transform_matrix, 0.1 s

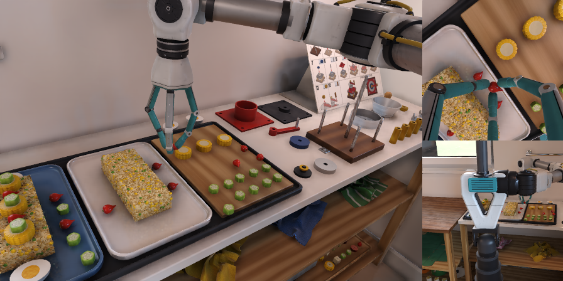R 602 -194 79, 0 0 -100, -94 -34 0, 14, tips 0 -12 200, 13 8 199, -12 7 200. Camera 112 162 458, 61 -60 -51, -66 -75 9
matrix: 0.336 -0.942 0.000 0.602 -0.942 -0.336 -0.004 -0.194 0.004 0.001 -1.000 0.079; gripper: 0.014; thumb: 0.000 -0.012 0.200; index: 0.013 0.008 0.199; middle: -0.012 0.007 0.200

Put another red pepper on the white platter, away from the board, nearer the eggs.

matrix: 0.733 -0.680 0.004 0.617 -0.680 -0.733 0.006 -0.123 -0.001 -0.007 -1.000 0.081; gripper: 0.000; thumb: 0.000 -0.010 0.199; index: 0.011 0.007 0.199; middle: -0.010 0.005 0.199
